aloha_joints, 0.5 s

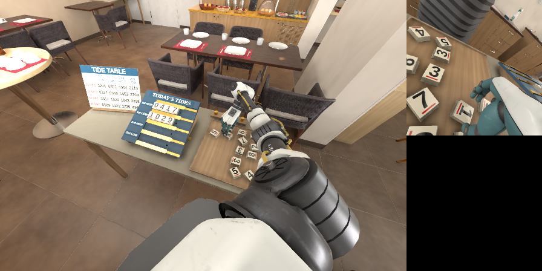R joints 29 49 58 76 -111 -112, 369 -522 57, 0 0 -100, -10 99 0, 50, tips 15 14 124, 24 79 125, 6 79 125, -10 40 66, -21 39 59. Torso joints 359. Base. Head -40 50. Camera 64 -56 674, 47 -41 -78, -64 -77 2
[0.499, 0.858, 1.008, 1.335, -1.933, -1.956, 0.52, 0.015, 0.014, 0.124, 0.024, 0.079, 0.125, 0.006, 0.079, 0.125, -0.010, 0.040, 0.066, -0.021, 0.039, 0.059, 0.359, 0.000, 0.000, 0.000, -0.698, 0.872]

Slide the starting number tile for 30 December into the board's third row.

[0.488, 0.829, 0.962, 1.293, -1.897, -2.017, 0.39, 0.015, 0.016, 0.125, 0.024, 0.077, 0.125, 0.006, 0.077, 0.126, -0.010, 0.040, 0.066, -0.021, 0.039, 0.060, 0.359, 0.000, 0.000, 0.000, -0.695, 0.870]
